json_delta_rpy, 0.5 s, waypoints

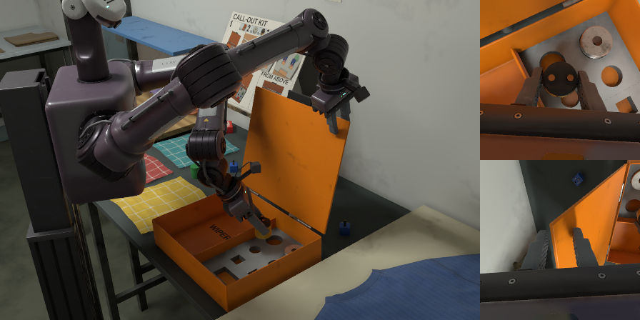R 612 -130 1134, 24 30 -92, -85 -40 -35, 32. L 419 -98 861, 56 -6 -83, -11 -99 0, 43. Base. Camera 175 -1244 1646, 15 88 -45, 98 -20 -6

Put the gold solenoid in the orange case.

{"right": {"position": {"x": 0.2, "y": 0.4, "z": -0.1}, "rotation": {"roll": -0.1, "pitch": 0.0, "yaw": 0.0}}, "left": {"position": {"x": 1.6, "y": -2.4, "z": -4.0}, "rotation": {"roll": 0.0, "pitch": -0.6, "yaw": 3.6}, "grip": 0.36}}
